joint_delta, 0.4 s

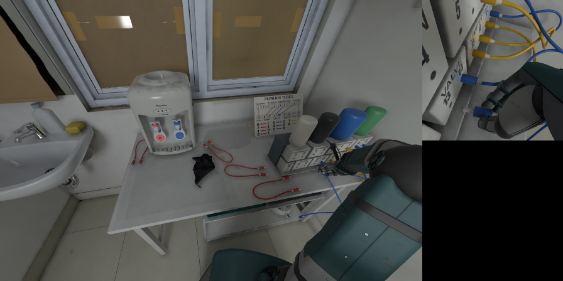R joints 33 26 106 18 55, 569 -289 792, 36 35 -86, 23 -93 -29, 7, tips 14 34 124, 21 58 126, 3 56 126. Torso joints 437. Base. Camera 22 190 1397, 73 15 -66, 20 -98 0

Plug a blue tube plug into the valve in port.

R488497535409532493t502512496i499491497m501495498 B500500500
